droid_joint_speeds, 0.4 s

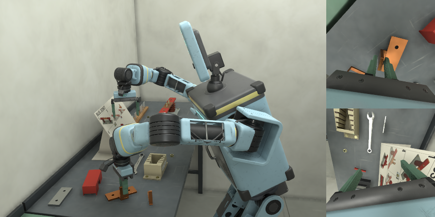R joints 137 55 -97 103 107 -100 -43, 471 -303 245, 1 1 -100, 100 2 1, 110. L joints 130 19 -123 93 -73 63 84, 508 95 45, 1 0 -100, 33 -95 1, 20. Torso joints 446. Base. Camera 489 1198 724, -14 -95 -29, -99 15 -4

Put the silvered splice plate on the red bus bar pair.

[0.00, 0.00, 0.00, 0.00, 0.00, 0.00, 0.00, 0.00, 0.00, 0.00, 0.01, -0.01, 0.01, 0.01, -0.01, 1.00, 0.000, 0.000, 0.000, 0.000]
